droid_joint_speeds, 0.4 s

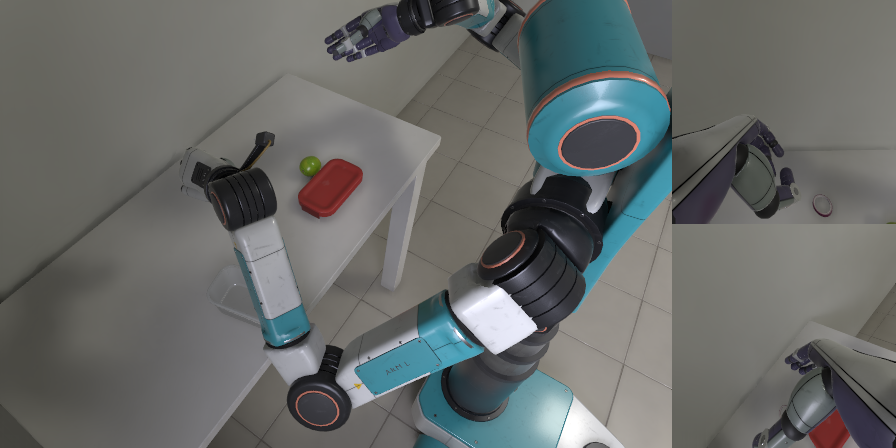R joints 90 41 -51 132 -126 98 -21, 527 -54 351, 54 75 -38, 61 -66 -43, 93, tips 15 -10 122, 21 103 119, 4 105 123, -13 105 119, -28 101 98. L joints 42 37 -1 120 49 -82 54, 588 218 235, 32 -60 -73, -94 -27 -19, 4, tips 17 -31 104, 18 -63 105, 6 -36 87, -9 -31 78, -18 -32 71. Torso joints 278. Camera 103 567 802, 34 -50 -80, -83 -56 -1

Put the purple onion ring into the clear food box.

[0.00, -0.01, -0.01, 0.00, -0.01, 0.00, 0.00, 0.00, 0.000, 0.000, 0.000, 0.000, 0.000, 0.000, 0.000, 0.000, 0.000, 0.000, 0.000, 0.000, 0.000, 0.000, 0.000, 0.55, -0.25, -0.96, -0.42, -0.46, -0.28, -0.29, 0.97, 0.000, -0.003, 0.002, -0.002, -0.006, 0.003, 0.000, 0.001, 0.002, 0.000, -0.002, -0.001, -0.002, 0.000, 0.000, 0.000]
